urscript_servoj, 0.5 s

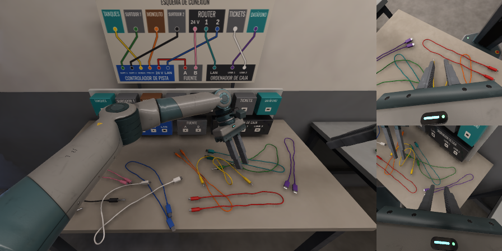R joints 110 91 -95 113 103 -70 -13, 526 -489 235, 46 33 -83, 58 -81 0, 30. L joints 86 -3 -90 64 121 -79 -76, 543 -209 114, -45 -37 -82, -65 76 1, 29. Torso joints 646. Base. Head 0 36. Camera 140 -2 588, 81 0 -59, 0 -100 0
servoj([1.9261, 1.5910, -1.6659, 1.9772, 1.8016, -1.2297, -0.2262]) # right
rq_move(196) # right
servoj([1.5080, -0.0520, -1.5671, 1.1189, 2.1092, -1.3873, -1.3291]) # left
rq_move(196) # left
set_torso([0.646])
set_base([0.000, 0.000, 0.0000])
set_head([-0.0019, 0.6284])

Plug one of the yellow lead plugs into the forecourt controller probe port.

servoj([1.9258, 1.6665, -1.6343, 1.8556, 1.8682, -1.2974, -0.4200]) # right
servoj([1.4416, -0.2274, -1.5893, 0.8380, 2.0820, -1.4491, -1.5200]) # left
set_torso([0.647])
set_base([0.000, 0.000, 0.0003])
